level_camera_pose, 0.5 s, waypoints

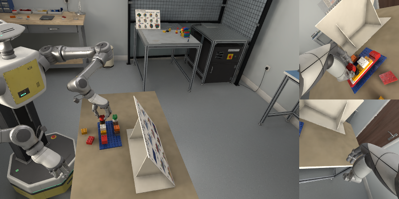R -345 781 481, 0 100 0, 93 0 -36, 43, tips 14 21 134, 25 80 135, 7 81 135, -11 43 71. L -226 762 836, 0 100 -1, -100 0 2, 23, tips 15 -29 134, 25 -69 135, 6 -69 135, -11 -47 60. Base. Camera 884, 4 59 80, 100 -7 0
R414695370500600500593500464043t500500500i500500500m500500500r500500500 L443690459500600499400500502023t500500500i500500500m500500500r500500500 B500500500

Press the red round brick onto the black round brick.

R414695370500600500594500466043t500500499i500501500m501499500 L443692459500600500400500502009t500474491i498513496m500513494
